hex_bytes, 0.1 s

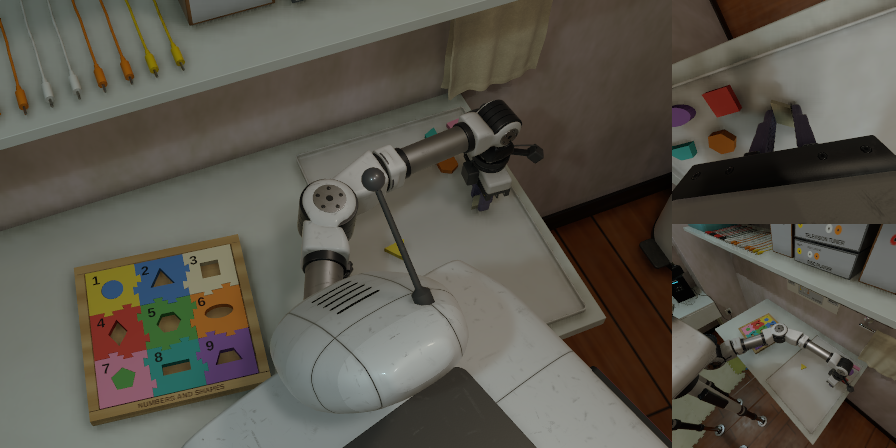R 289 1405 1016, 0 100 0, 30 0 -95, 25. Base. Camera 1426, 0 83 56, 100 -1 0

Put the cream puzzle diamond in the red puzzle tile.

80180078D800800800C82800800800
